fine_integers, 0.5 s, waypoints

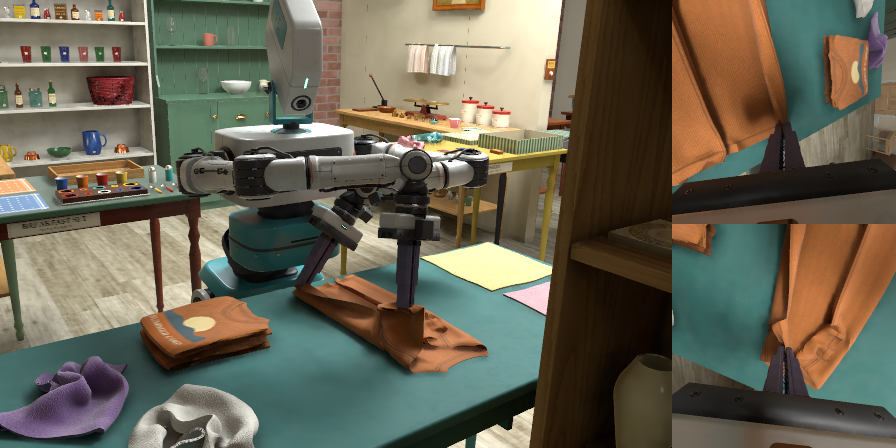R 575 -47 868, 21 -20 -96, -11 97 -22, 4. L 276 -89 816, -1 -60 -80, -1 -80 60, 4. Base. Camera 1392 -785 1350, -78 55 -29, 57 82 2
57479,-4678,86820,-1919,29239,-3133,371,27602,-8945,81565,24951,-148,-81,355,0,0,0

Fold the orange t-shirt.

57485,-1308,83569,-4125,28267,-3483,247,27632,-8015,80837,23423,-124,-126,124,-9,6,1
